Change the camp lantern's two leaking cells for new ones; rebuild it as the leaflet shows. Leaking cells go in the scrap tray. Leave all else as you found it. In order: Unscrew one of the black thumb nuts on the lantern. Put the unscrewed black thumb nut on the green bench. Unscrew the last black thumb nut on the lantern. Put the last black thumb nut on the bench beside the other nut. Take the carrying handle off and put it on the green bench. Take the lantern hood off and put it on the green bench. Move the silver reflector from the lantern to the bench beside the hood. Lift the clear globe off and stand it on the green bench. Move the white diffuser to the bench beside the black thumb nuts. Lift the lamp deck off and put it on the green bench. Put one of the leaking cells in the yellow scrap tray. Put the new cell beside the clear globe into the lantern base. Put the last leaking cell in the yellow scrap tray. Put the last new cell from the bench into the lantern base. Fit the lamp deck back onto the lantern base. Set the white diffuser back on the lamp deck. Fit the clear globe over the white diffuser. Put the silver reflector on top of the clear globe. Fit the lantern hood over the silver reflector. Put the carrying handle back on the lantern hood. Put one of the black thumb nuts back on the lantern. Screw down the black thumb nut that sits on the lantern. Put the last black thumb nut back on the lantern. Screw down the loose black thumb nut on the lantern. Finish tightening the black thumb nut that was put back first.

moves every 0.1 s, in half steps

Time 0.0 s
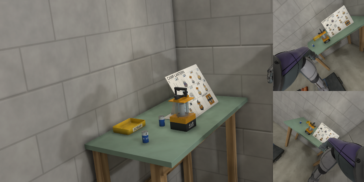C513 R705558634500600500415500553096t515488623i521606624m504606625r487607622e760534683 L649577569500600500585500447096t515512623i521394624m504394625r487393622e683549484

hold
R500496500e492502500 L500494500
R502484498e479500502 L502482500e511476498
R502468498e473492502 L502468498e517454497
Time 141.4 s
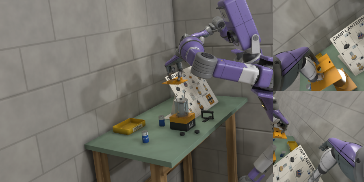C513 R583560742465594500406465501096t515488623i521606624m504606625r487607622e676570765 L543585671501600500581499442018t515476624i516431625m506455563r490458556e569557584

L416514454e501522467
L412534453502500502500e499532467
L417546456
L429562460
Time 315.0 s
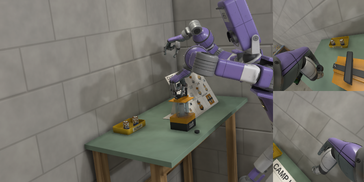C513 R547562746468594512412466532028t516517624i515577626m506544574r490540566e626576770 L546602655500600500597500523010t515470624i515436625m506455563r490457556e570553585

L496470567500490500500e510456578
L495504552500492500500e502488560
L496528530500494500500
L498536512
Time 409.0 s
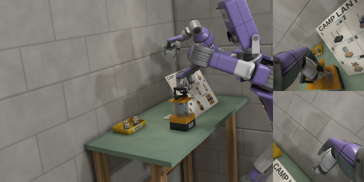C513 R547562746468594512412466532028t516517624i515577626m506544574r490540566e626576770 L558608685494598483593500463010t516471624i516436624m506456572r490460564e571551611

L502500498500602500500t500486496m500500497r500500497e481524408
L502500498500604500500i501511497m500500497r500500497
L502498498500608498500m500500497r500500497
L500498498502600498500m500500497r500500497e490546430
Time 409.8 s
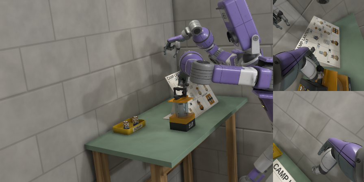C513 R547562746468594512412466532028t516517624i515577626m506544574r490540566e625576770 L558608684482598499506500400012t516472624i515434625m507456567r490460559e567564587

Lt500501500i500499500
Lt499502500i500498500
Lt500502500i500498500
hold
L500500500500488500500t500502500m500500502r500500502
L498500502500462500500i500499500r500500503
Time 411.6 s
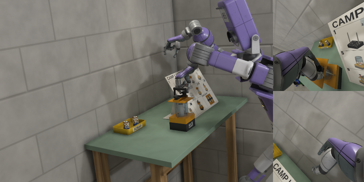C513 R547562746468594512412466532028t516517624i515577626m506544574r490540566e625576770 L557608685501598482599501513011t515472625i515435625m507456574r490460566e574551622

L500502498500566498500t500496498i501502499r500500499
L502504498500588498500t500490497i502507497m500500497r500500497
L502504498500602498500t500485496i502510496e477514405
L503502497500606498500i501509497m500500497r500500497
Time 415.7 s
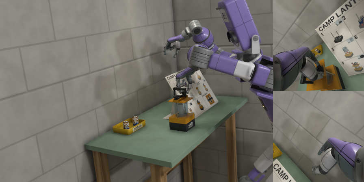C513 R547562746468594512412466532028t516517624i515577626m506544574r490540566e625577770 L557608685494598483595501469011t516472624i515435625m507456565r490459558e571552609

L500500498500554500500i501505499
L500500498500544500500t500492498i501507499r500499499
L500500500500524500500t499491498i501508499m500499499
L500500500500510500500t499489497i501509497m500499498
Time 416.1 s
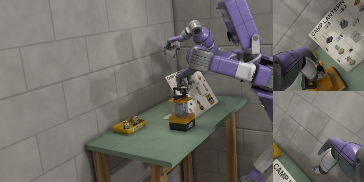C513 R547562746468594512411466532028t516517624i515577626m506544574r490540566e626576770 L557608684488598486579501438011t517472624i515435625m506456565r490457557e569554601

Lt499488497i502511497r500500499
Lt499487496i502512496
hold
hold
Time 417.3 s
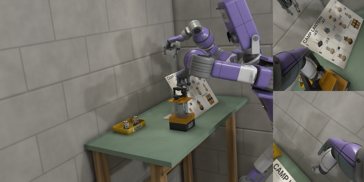C513 R547562746468594512412466532028t516517624i515577626m506544574r490540566e625577770 L557608684484598492546500411011t516471624i516436625m507455563r490457556e568559592

L500500500500524500500
L500500500500546500500
L500500498500554498500t498489497i501509497
L500500498500550498500t498490497i501508498e497522485
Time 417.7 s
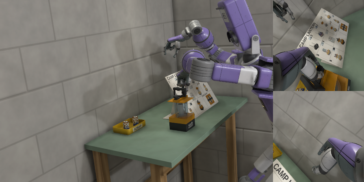C513 R547562745468594512412466532028t516517624i515577626m506544574r490540566e625577770 L557608684483598496521500402011t516471624i515435625m507455563r490457556e567563588

L500500500500534500500t498489497i502510497
Lt498491498i502509498
L500500500500504500500t498489497i502510497
Lt498488497i502511497
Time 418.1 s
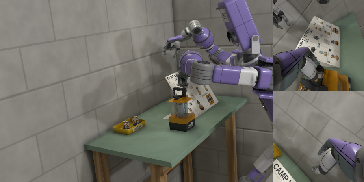C513 R547562746468594512412466532028t516517624i515577626m506544574r490540566e625576770 L557608684482598499506500400011t516471624i516435625m507455563r490457556e567565586

Lt498487496i502512496
hold
Lt498490497i501509497
Lt499497499i500503499
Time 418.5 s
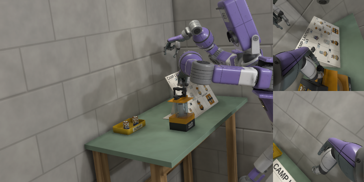C513 R547562746468594512412466532028t516517624i515577626m506544574r490540566e625577770 L557608684482598499506500400011t516471624i516435625m507455563r490457556e567565586

L500500502500494500500t500501500i500499500
L500500502500472500500t500501500
L500500502500446500500t500502500i500498500
L500500502500420500500t500502500i500497500
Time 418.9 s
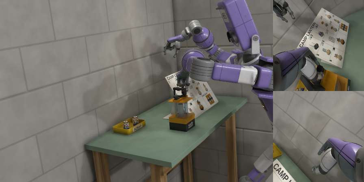C513 R547562746468594512412466532028t516517624i515577626m506544574r490540566e625577770 L557608684484598494534500406014t516474624i516433625m507455563r490457556e567561588

L499500504500404500500t500503500
L497500503500398502500t500503500m500501504r500501504e512454576
L495500503500398502500t499502500i500498500m500500506r500501505
L496500501500396502500m500500506r500501505e521470594
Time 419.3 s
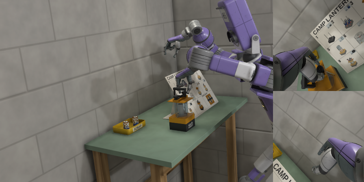C513 R547562746468594512412466532028t516517624i515577626m506544574r490540566e625576770 L557608685492598485589500455018t516476624i516430625m507456568r490458560e570553603

L498500500500398500500t499501500m500500506r500501505
L498500500500412502500m500501505r500501505
L498500500498430502500t500497500m500501504
L498502498498458500500t500491500i500506500
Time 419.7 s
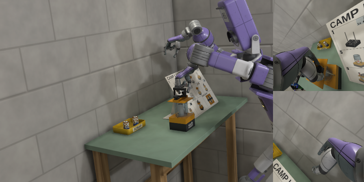C513 R547562746468594512412466532028t516517624i515577626m506544574r490540566e625576770 L557608685502598482599501513017t515475624i516430625m507457574r490460565e574551620

L500502498500488500500t500489500i500510500e506496511
L500502498500520500500t500491500i500510500
L500502498500544500500t500498499i500499500
L500502498500554498500t500493497i501504498m500500498r500500499
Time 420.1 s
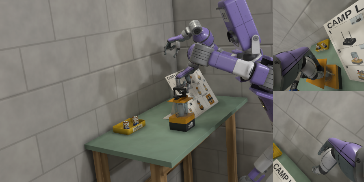C513 R547562746468594512412466532028t516517624i515577626m506544574r490540566e625577770 L557608685498598482600501495011t517472625i515434626m507457574r490460566e573550618

L500502498500552498500t499487495i502510496m500500497r500500497
L500502498500534500500t498486496i502512496m500500497
Lm500500497r500500497
Lt497490498i501508498m500500497r500500497
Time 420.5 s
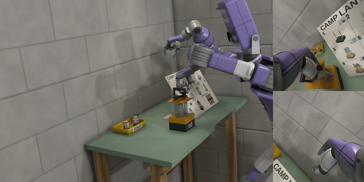C513 R547562746468594512412466532028t516517624i515577626m506544574r490540566e625577770 L557608684495598483597501476008t518470624i516435624m507457570r490460562e571551612

L498500500t496489497i501510497m500500497
L498500500500502500500i501511497m500500497r500500497
Lt497488496m500500497
L498500500500506500500m500500497r500499497
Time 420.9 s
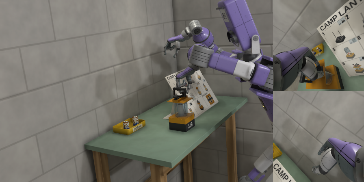C513 R547562746468594512412466532028t516517624i515577626m506544574r490540566e625577770 L557608685495598483597501475009t517470624i515435624m507456566r490460559e571551612

L498500500500524500500e497496477
L500500498500544500500m500499498
L500500498500552500500t496488496m500499498r500499499
L500500498500550500500
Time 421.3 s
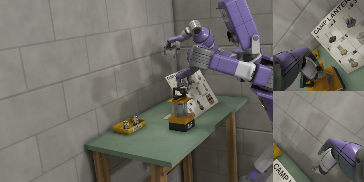C513 R547562746468594512412466532028t516517624i515577626m506544574r490540566e626576770 L557608685490598485584500447008t517469624i515436624m507456563r490458557e570552605

L498500498500534500500
L498500500500516500500
hold
L498500500
hold
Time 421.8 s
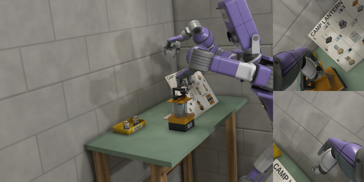C513 R547562746468594512412466532028t516517624i515577626m506544574r490540566e626576770 L557608684489598486578500438008t517469624i515436624m507456563r490458556e569553601

hold
L498500500500524500500
L500500500500546500500t495489497i502510497r499499499e494514460
L498500498500554500500t495488497i502511497
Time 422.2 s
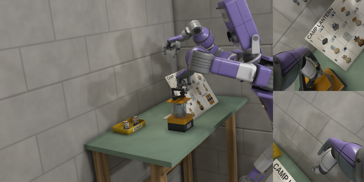C513 R547562746468594512412466532028t516517624i515577626m506544574r490540566e626576770 L557608685486598489563500422001t514464622i516441623m507456563r490457556e568555597

L499500496500550500500t498491498m500499500
L500498498500534500500t503492498
L500498500500514500500i500503500
Lt502497499i500501500
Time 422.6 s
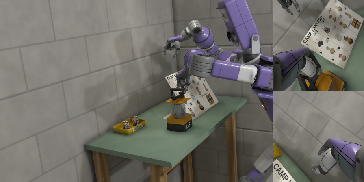C513 R547562746468594512412466532028t516517624i515577626m506544574r490540566e626576770 L557608684484598491546500411000t515458621i517446622m507455563r489457555e568558592

L500502502500502498500t501498500i500500501
Lt500506503i499493503m499502511r501503510
L500500500i499496503r501503511
Lt500502501i499498501
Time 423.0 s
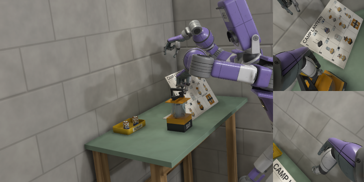C513 R547562746468594512412466532028t516517624i515577626m506544574r490540566e626576770 L557608685484598492546500411000t515463624i516441625m506457573r490460565e568558592

Lt500500499r500500502
Lt500505500i500495500
Lt499513501i499489501
Lt500515501i499488500
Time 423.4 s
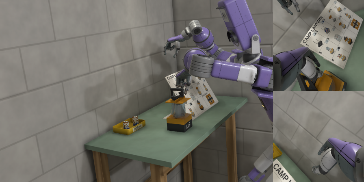C513 R547562746468594512412466532028t516517624i515577626m506544574r490540566e626576770 L557608684484598492546500411010t515471624i516434626m506457574r490460566e568558592

Li499492500
hold
hold
Li500499500
L500494500
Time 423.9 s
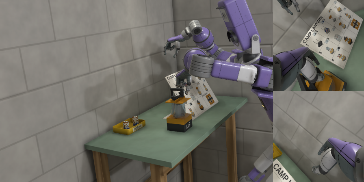C513 R547562746468594512412466532028t516517624i515577626m506544574r490540566e626576770 L557608684484598492546500411021t515478624i515429625m506457574r490460566e568558592

L500482500
L500474500
L500472500
L500478500e506482499
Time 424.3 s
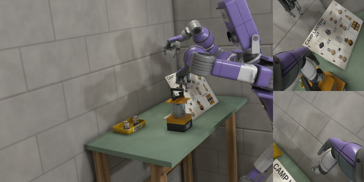C513 R547562746468594512412466532028t516517624i515577626m506544574r490540566e626576770 L557604685484598492546500411021t515479624i515428625m506457574r490460566e568556591

L500488500
hold
hold
hold
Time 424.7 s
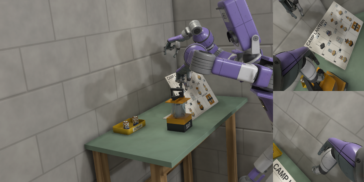C513 R547562746468594512412466532028t516517624i515577626m506544574r490540566e625577770 L557602684484598492546500411021t515479624i515428625m506457574r490460566e569555591

L495490495502486500500
L490480490502472498500
L485476485503466497500
L484478480503464497500
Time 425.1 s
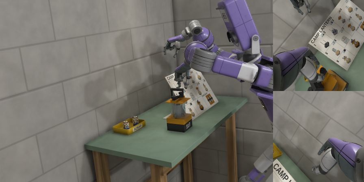C513 R547562746468594512412466532028t516517624i515577626m506544574r490540566e625577770 L556599682487599491560500420021t515479624i515428625m506457574r490460566e570552592

L480480477503464497500
L480480477503464497500
L480482479502466498500
L480484479502466498500e510478500
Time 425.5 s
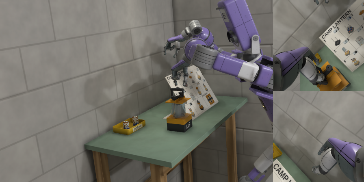C513 R547562746468594512412466532028t516517624i515577626m506544574r490540566e625577770 L551595678492599490579500439021t515479624i515428625m506457574r490460566e571549591

L480484477502464498500
L481484475502464498500
L481486475504464499500
L479488475504464499500
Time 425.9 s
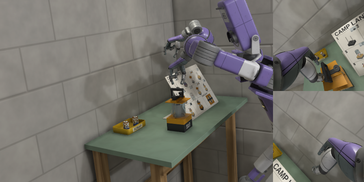C513 R547562746468594512412466532028t516517624i515577626m506544574r490540566e625577770 L547591672496600492593501462021t515479624i515428625m506457574r490460566e573545591

L477492475504464499500
L479500475504466499500
L481508475502466498500
L482516478502464500500e501496506
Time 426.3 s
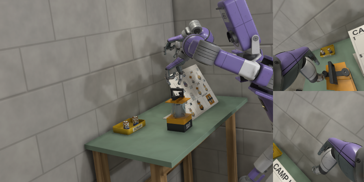C513 R547562746468594512412466532028t516517624i515577626m506544574r490540566e625577770 L543591667499600494599500488021t515479624i515428625m506457574r490460566e573545591

L485524485504464501500e500498510
L490528488504466501500
L494532491504466501500
L495532495504464501500
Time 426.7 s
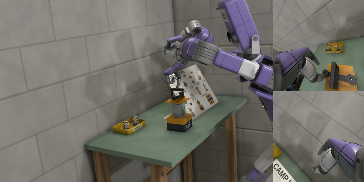C513 R547562746468594512412466532028t516517624i515577626m506544574r490540566e625577770 L540597664500600497599500515021t515479624i515428625m506457574r490460566e573545593

L498532498504468501500
L500528498502474500500
L500516500502484500500
L500506500
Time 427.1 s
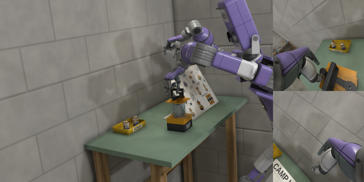C513 R547562746468594512412466532028t516517624i515577626m506544574r490540566e625577770 L540602664500600500594500534021t515479624i515428625m506457574r490460566e571548597

L500502500500498500500
hold
hold
L502520500t500497500i500502500
